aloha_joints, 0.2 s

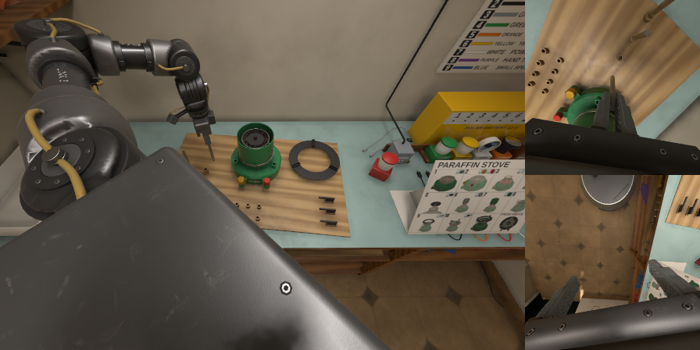R joints 133 43 -113 139 -72 26 -148, 374 -274 444, 0 0 -100, 48 88 0, 110. L joints 98 84 -115 107 -73 -4 83, 353 569 222, 0 0 -100, 50 87 0, 9. Torso joints 894. Base. Head 43 56. Camera 101 50 779, 41 39 -82, 69 -73 0
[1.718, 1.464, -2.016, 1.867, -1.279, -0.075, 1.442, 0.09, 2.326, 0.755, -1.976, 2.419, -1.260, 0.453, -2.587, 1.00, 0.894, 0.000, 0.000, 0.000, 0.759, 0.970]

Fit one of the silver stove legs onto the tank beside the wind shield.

[1.718, 1.353, -1.983, 1.880, -1.305, -0.053, 1.566, 0.00, 2.327, 0.756, -1.975, 2.423, -1.259, 0.454, -2.584, 1.00, 0.895, 0.000, 0.000, 0.000, 0.758, 0.970]
